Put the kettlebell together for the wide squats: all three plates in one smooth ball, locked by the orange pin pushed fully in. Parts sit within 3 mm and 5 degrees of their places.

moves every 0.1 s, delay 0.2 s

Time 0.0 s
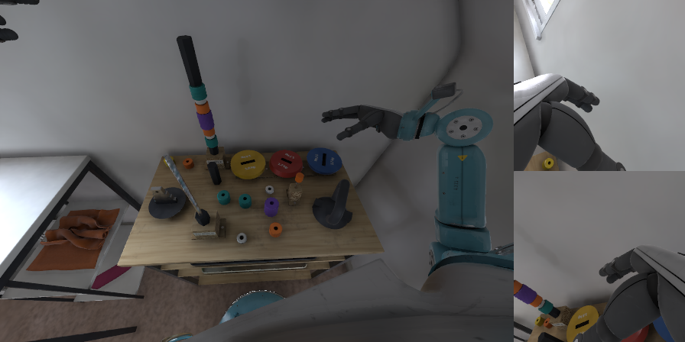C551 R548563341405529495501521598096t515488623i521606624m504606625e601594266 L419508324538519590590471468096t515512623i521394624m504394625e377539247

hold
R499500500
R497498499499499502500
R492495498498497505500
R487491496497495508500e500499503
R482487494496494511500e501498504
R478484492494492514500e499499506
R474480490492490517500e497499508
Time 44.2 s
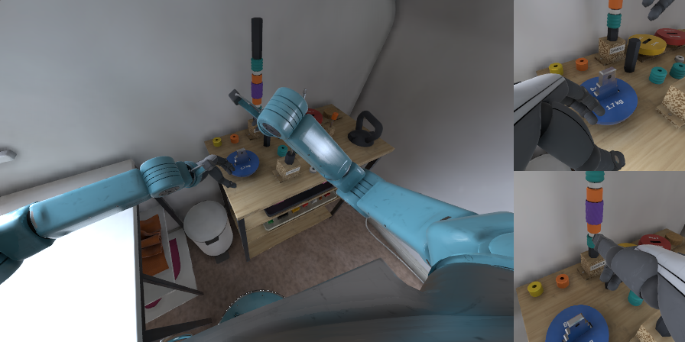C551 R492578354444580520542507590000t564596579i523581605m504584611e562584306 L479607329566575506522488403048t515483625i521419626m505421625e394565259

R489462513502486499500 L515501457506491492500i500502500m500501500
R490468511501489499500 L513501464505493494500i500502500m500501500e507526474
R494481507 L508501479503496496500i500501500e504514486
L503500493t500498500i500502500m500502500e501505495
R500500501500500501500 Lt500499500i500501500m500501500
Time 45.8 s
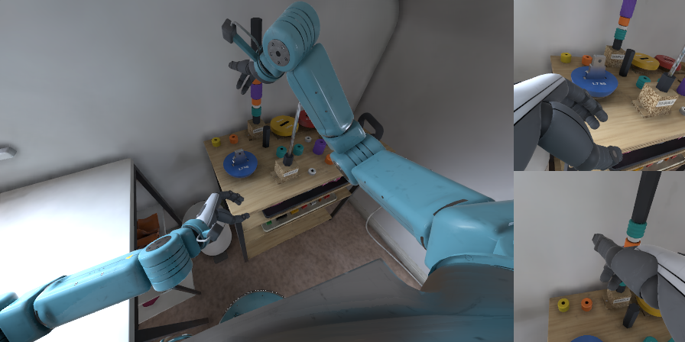C551 R485556361442582505515505599000t564596579i523581605m504584611e556569316 L488607305574561528539495408036t515479625i521428625m505428625e395586241

B500456525
B500451528
L500500500 B499446530
B499442532
B500439534
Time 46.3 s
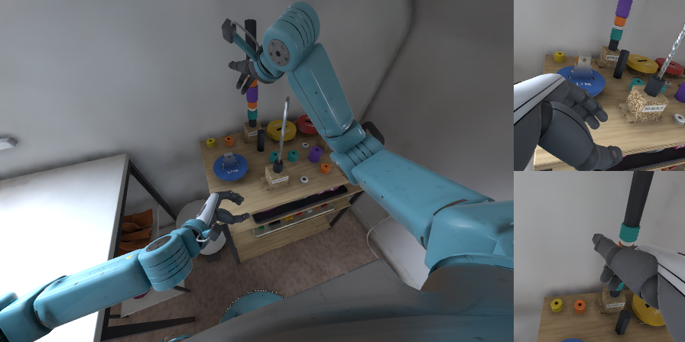C551 R485555361442582505515504599000t564596579i523581605m504584611e555569315 L489607305574561528539495408036t515479625i521428625m505428625e394586241

B500436536
B500433537
B500431538
R501500500 B500430539
B500430540
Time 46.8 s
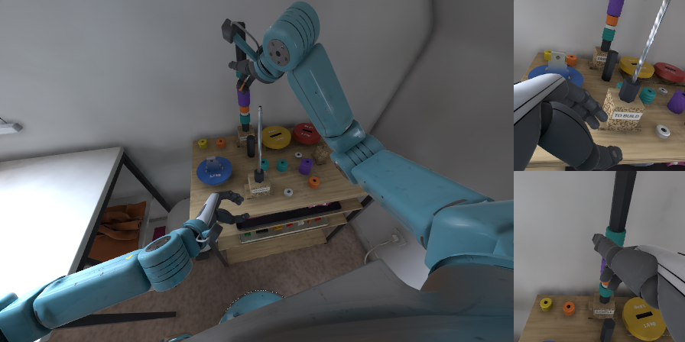C551 R485555361442582505515504599000t564596579i523581605m504584611e554569315 L488607305574561528539495408036t515479625i521428625m505428625e393586241

B500430540
B500431539
B500432538
B500434537
B499437535
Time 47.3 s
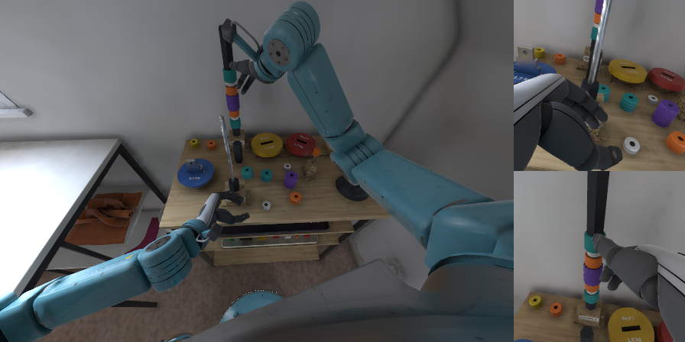C551 R485555361442582505515504599000t564596579i523581605m504584611e554569315 L488607305574561528539495408036t515479625i521428625m505428625e392586241

B499440533
B500444531
B500449529
B499454526
B499459523
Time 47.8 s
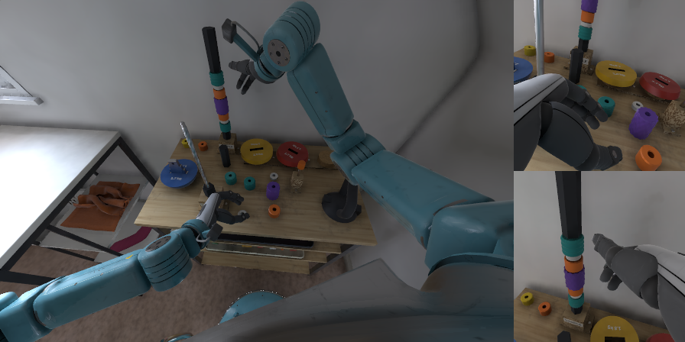C551 R485555361442582505515505599000t564596579i523581605m504584611e554569315 L488607305574561528539495408036t515479625i521428625m505428625e393586241

B499464520
B500470516
B500477513
B499484509
B499491506
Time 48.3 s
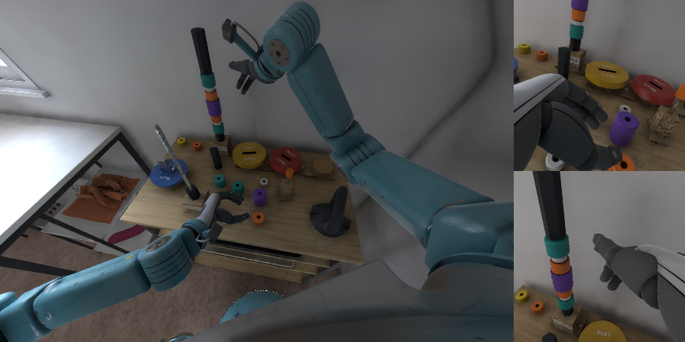C551 R485555361442581505515505599000t564596579i523581605m504584611e555569316 L488607305574561528539495408036t515479625i521428625m505428625e394586240

hold
hold
hold
hold
R502502501 L500500502500499500500
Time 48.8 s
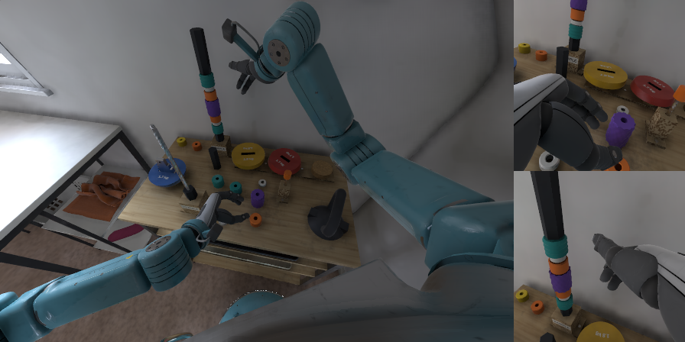C551 R485555361442582505515505599000t564596579i523581605m504584611e557569316 L488607305574561528539495408036t515479625i521428625m505428625e396586240

R507516504499496499500 L498501513499495501500
R513531508498492499500 L496501526498491502500
R518542511497489498500 L495501536498487503500e519502521
R520546513497487497500 L494502540497484503500e524502524
R520548513497486497500 L494501540497482503500e528502524
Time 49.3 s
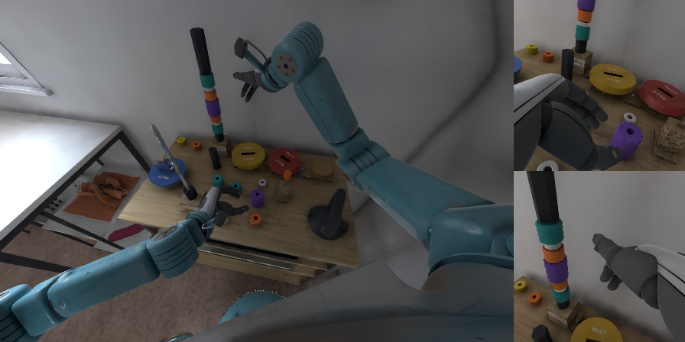C551 R489564363443582499507506600000t564596579i523581605m504584611e561572314 L487607313570563533547494412036t515479625i521428625m505428625e399587243

R520547512497485497500 L494501538496481504500e530501524
R520546511497485497500 L494501537496481504500e531499524
R519546511497485496500 L494502538496482503500e532498523
R518547512498485496500 L494502538496482502500e533495523
R518547511498486496500 L495502537496482502500e533492522
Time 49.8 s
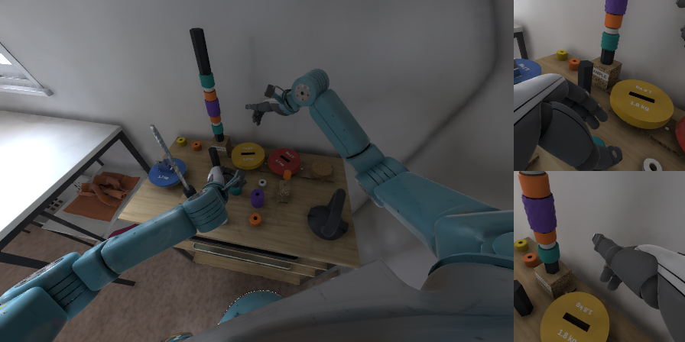C551 R500592369453585477478513597000t564596579i523581605m504584611e574579308 L483608336550570550576492435036t515479625i521428625m505428625e417587259

R516543509498487496500 L496502532497485502500
R512536508499489497500 L496501525498489502500
R506522505 L497501514499493501500
hold
L500500500500500500500
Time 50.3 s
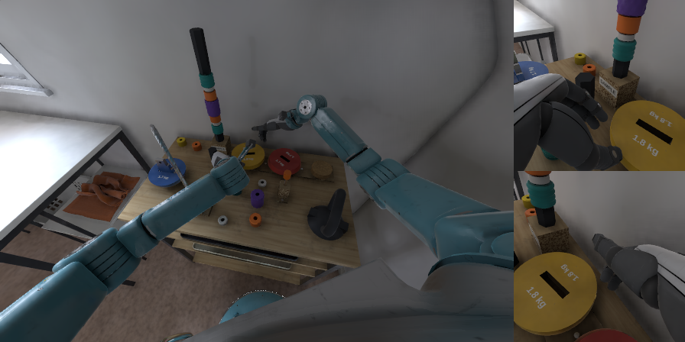C551 R508612373463587466460518590000t564596579i523581605m504584611e574580307 L480609351536574557589492455036t515479625i521428625m505428625e429584266

hold
R500501500 L500502499
R500509501500500499500 L500510498
R500517501 L499520498
R500523501 L499525499500500501500
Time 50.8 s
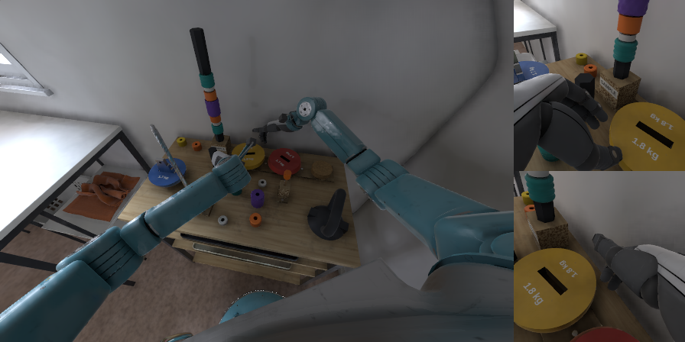C551 R508614373464587467460518590000t564596579i523581605m504584611e573580307 L480611351535574557589492455036t515479625i521428625m505428625e430584267

R500524501 L500526500e502505496
R500522500 L502522501
R499518499 L501518502
R497511497 L502511503
R493504494 L503504505
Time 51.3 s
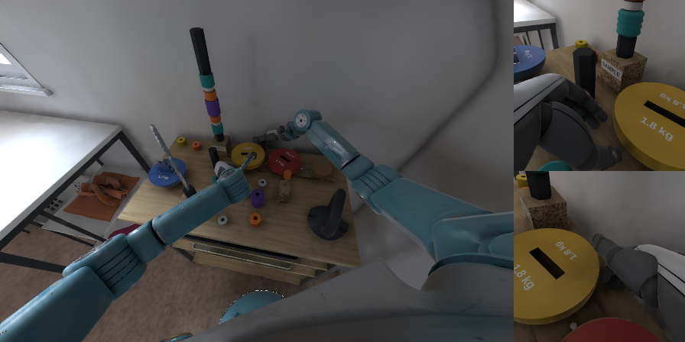C551 R508625374464587466460518590000t564596579i523581605m504584611e571582306 L480622352535575557589493456036t515479625i521428625m505428625e432586265

R492501492 L504499506e504495506
R492500492 L504499506e503492507
R495499495 L504500506e503492507
R496498498 L504500506e503492507
R497498498 L503500505e502493506
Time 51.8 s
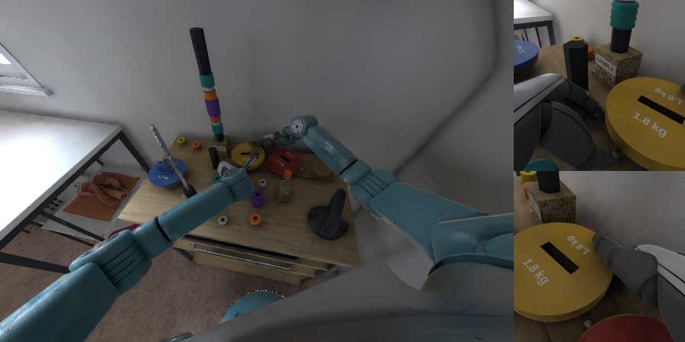C551 R505627371464587467460518590000t564596579i523581605m504584611e571585304 L481624354535575557589492456036t515479625i521428625m505428625e434585266

R497497498 L503498505e502493506
R497494498i501498499 L502496503t501499500e500493506
R497492499 L502493502t502499500e498492505
R497490499 L502491502t503499500e497492505
R497488499 L502488501t504499500i501501500e497491506
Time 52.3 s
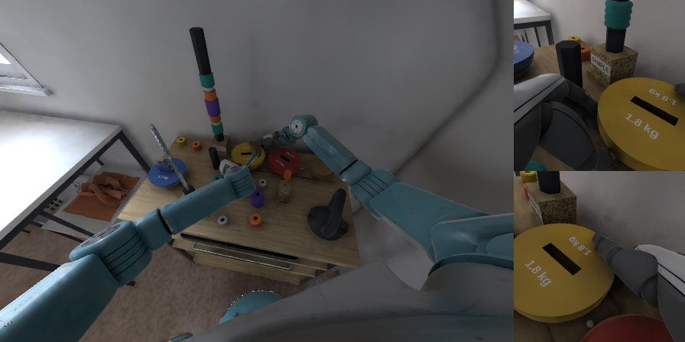C551 R505626370464587466461519590000t564596579i522582605m504584611e571585304 L482624356534575556589492456037t512479624i520427625m505428625e435581269

R498485499i502497499 L502484501t505499500i502502500e496490506
R498483499 L502483501t506499500e496489506
R497487499i502496499 L502486501501501500500
R497492499 Lt507500500
R497494499502498501500i503496500 Li502503499
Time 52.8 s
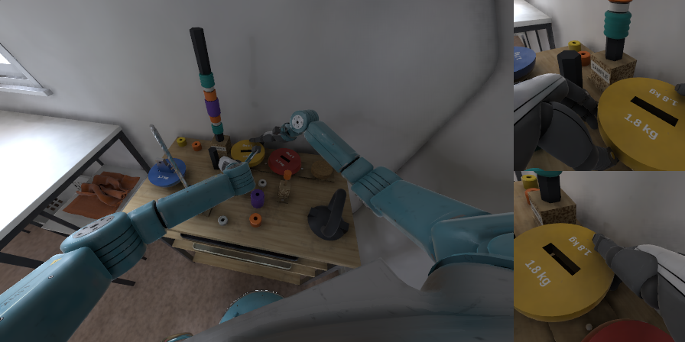C551 R505622370464587466461520590000t564596579i522582605m504584611e572583305 L482620356534575556589492456036t513478624i521426626m505428625e433577272

Lt507500500
R497495498
Lt507499500
R497493497i502496499 L503492502t504497500i500503500m500502500
R498484496502499501500 L504483501t502498500i500501500m500501500e497491506
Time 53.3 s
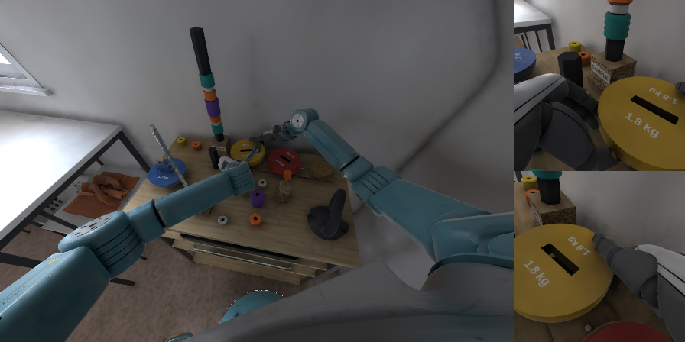C551 R505621370465587465461520590000t564596579i523581605m504584611e571583305 L482620356534575556589492456036t514479624i521427625m505428625e432577272

R499473494 L505471499501502500500t501498500e494486508
R501462490502500501500 L506460494501503500500t503498500e491485507
R503455484502501502500 L507454490501503500500e491485506
R503449481502502502500 L506448487501504500500e489483507
R501446480502502501500 L505444486501505500500e487476509
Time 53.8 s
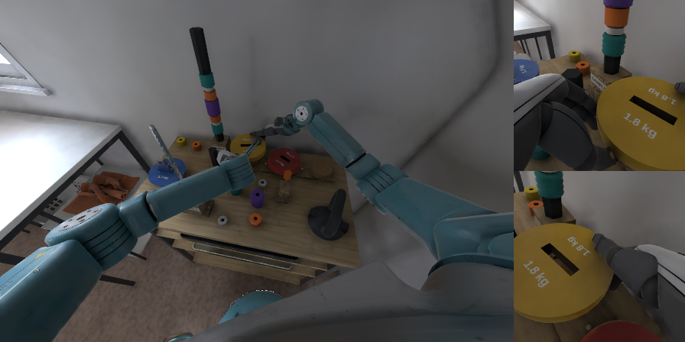C551 R506611368464587466463520591000t564596579i523580605m504584611e574582305 L483610354536575555588492454035t512477624i520426625m505429625e430573274

R497443480502502501500 L500442487501505500500e485473510
R493443481502502501500 L496442488501504500500e485474508
R488444482502502501500 L491443490501504500500e485475505
R483444484502501501500 L487443491501505500500e483474503
R477446485501501501500 L481445492501505500500e479475501
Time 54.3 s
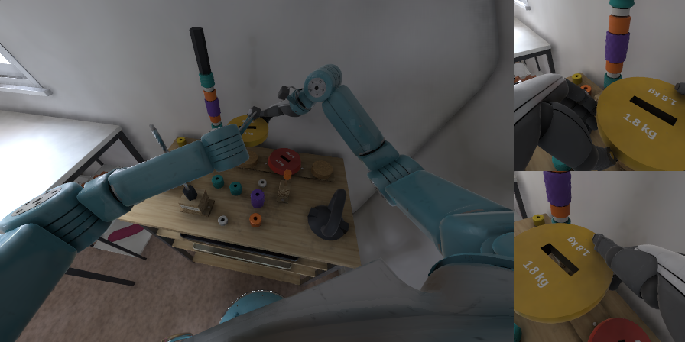C551 R506583358461587470471519594000t564596579i523580605m504584611e578575309 L482581346539576552585492447035t511477624i520426625m505429625e421560278

R471449487501501501500 L475448494501505500500e474470499
R464454489502501501500 L468453496501504500500e468466494
R458458490503501501500e468470517 L463457497501504500500e466472488
R453466491502501501500e469469515 L457465498501504500500e465482483
R449475492502500501500e464474510 L453474499501504500500e465490478
